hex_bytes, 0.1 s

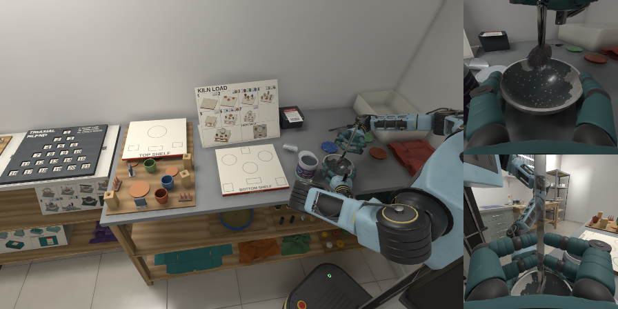R 495 736 763, -62 -1 -78, -78 0 62, 4, tips 19 -10 108, 19 10 108, -19 10 108, -19 -11 108. L 499 867 752, 22 21 95, 97 0 -22, 112, tips 19 66 131, 19 -66 131, -19 -66 131, -19 66 131. Base. Camera 918, 1 72 70, 100 -2 0

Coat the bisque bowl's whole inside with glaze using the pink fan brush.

800800800800800800FFF800800800800800800800800800800800800800800800800800800000800800800800800800800800800800800800800800800
